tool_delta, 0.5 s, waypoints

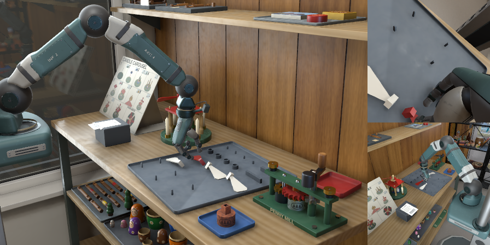R 20 584 1445, 49 84 24, -77 54 -34, 10, tips 15 29 124, 16 65 126, 6 44 74. Base. Camera 637, -1 31 95, 100 3 0

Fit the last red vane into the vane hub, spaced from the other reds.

R506500525500500500501t500500500i499500500m500500499 B500500500
